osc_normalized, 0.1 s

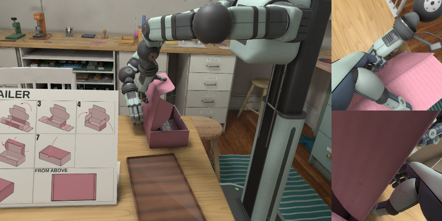R 486 18 784, -23 22 -95, -3 97 24, 53, tips 12 6 104, 18 72 105, 3 72 105, -11 72 102. L 437 33 923, -60 -56 -57, -70 2 71, 81, tips 13 12 103, 18 -87 105, 3 -90 106, -11 -90 102. Base. Camera 514 985 1271, -12 -90 -41, -99 10 6

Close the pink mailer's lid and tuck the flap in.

[0.000, 0.000, 0.000, 0.000, 0.000, 0.000, -0.33, 0.000, 0.000, 0.000, 0.000, 0.000, 0.000, 0.000, 0.000, 0.000, 0.000, 0.000, 0.000, -0.063, -0.020, -0.035, 0.105, -0.157, -0.138, -1.00, 0.000, 0.000, 0.000, 0.000, 0.000, 0.000, 0.000, 0.000, 0.000, 0.000, 0.000, 0.000, 0.000, 0.000, 0.000]
